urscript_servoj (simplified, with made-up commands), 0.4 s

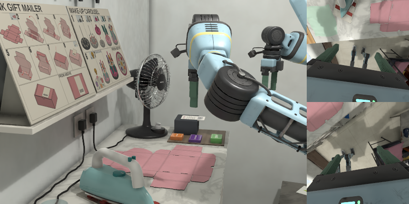R joints 154 60 -88 94 108 -115 38, 484 -378 294, 0 0 -100, 0 -100 0, 110. L joints 149 24 -78 77 108 -115 59, 535 140 331, 0 0 -100, 0 -100 0, 110. Torso joints 280. Base. Camera 61 1218 558, 50 -84 -20, -86 -51 1
right: servoj([2.6949, 1.0470, -1.5421, 1.6424, 1.8819, -2.0150, 0.6703])
right: rq_move(0)
left: servoj([2.5948, 0.4198, -1.3555, 1.3414, 1.8852, -2.0130, 1.0375])
left: rq_move(0)
set_torso([0.280])
set_base([0.000, 0.000, 0.0000])

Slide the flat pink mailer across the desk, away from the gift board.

right: servoj([2.6950, 1.0484, -1.5421, 1.6411, 1.8813, -2.0148, 0.6675])
left: servoj([2.5961, 0.4166, -1.3558, 1.3387, 1.8850, -2.0134, 1.0379])
set_base([0.006, -0.013, 0.0173])
